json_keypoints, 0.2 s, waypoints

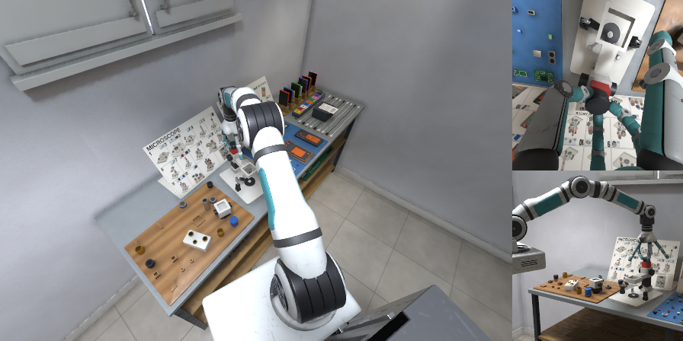R 749 -129 207, 0 0 -100, 41 91 0, 34, tips 0 -25 146, 104 -34 137, 15 20 146, -14 21 146, -104 -34 137. Base. Camera 12 149 904, 58 -31 -75, -48 -88 0
{"arm": {"points": [749.0, -128.6, 326.6, 738.0, -153.3, 206.6, 759.9, -103.8, 206.6], "thumb": [0.0, -24.6, 145.5], "index": [103.7, -33.8, 137.0], "middle": [15.4, 19.7, 145.8], "ring": [-14.5, 21.3, 146.3], "little": [-104.2, -33.8, 136.8]}, "base": [0.0, 0.0, 0.000]}

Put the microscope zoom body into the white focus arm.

{"arm": {"points": [749.8, -128.9, 327.5, 734.7, -141.6, 207.5, 764.7, -116.4, 207.5], "thumb": [0.0, -11.9, 138.8], "index": [97.7, -31.8, 141.0], "middle": [5.4, 9.7, 139.8], "ring": [-6.9, 8.4, 139.5], "little": [-99.7, -32.3, 140.5]}, "base": [0.2, -0.1, 0.000]}
